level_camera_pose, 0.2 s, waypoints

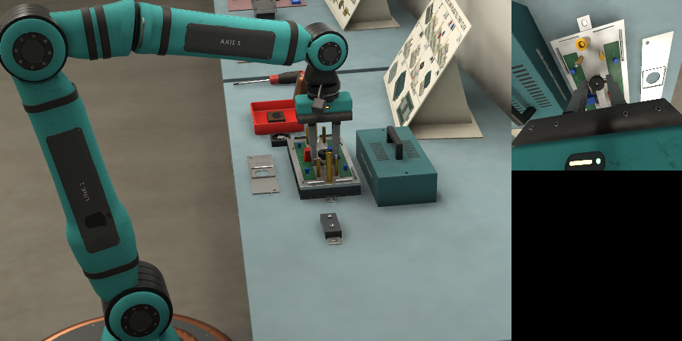R 104 714 1562, 0 100 0, -100 0 -6, 34. Base. Camera 782, -2 43 90, 100 5 0
R526679641500600500400500494034 B500500500

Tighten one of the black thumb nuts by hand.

R526678640500600500400500494000 B500499500
